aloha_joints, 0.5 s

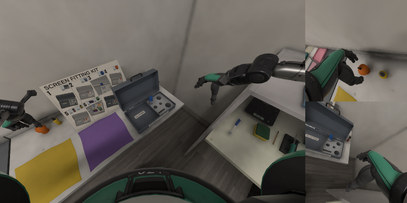R joints -17 103 10 129 72 -42 36, 423 -270 253, 0 0 -100, 95 30 0, 96, tips 15 -12 123, 21 106 124, 4 106 125, -13 107 122, -28 104 102. L joints -1 54 9 84 20 -80 74, 386 639 90, -1 -3 -100, -14 -99 3, 58, tips 15 -10 124, 24 -83 125, 7 -83 125, -10 -40 66, -22 -40 59. Torso joints 351. Base. Camera 93 -3 604, 64 -3 -77, -5 -100 0
[-0.025, 0.938, 0.161, 1.459, 0.346, -1.391, 1.296, 0.60, 0.015, -0.010, 0.124, 0.024, -0.083, 0.125, 0.007, -0.083, 0.125, -0.010, -0.040, 0.066, -0.022, -0.040, 0.059, -0.304, 1.796, 0.176, 2.249, 1.256, -0.739, 0.626, 1.00, 0.015, -0.012, 0.123, 0.021, 0.106, 0.124, 0.004, 0.106, 0.125, -0.013, 0.107, 0.122, -0.028, 0.104, 0.102, 0.351, 0.000, 0.000, 0.000]

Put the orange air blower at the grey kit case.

[-0.018, 0.933, 0.147, 1.440, 0.327, -1.369, 1.300, 0.60, 0.015, -0.010, 0.124, 0.024, -0.084, 0.125, 0.007, -0.082, 0.125, -0.010, -0.040, 0.066, -0.021, -0.040, 0.059, -0.304, 1.797, 0.177, 2.249, 1.257, -0.739, 0.626, 1.00, 0.015, -0.012, 0.123, 0.021, 0.106, 0.124, 0.004, 0.106, 0.125, -0.013, 0.107, 0.122, -0.028, 0.104, 0.102, 0.351, 0.000, 0.000, 0.000]
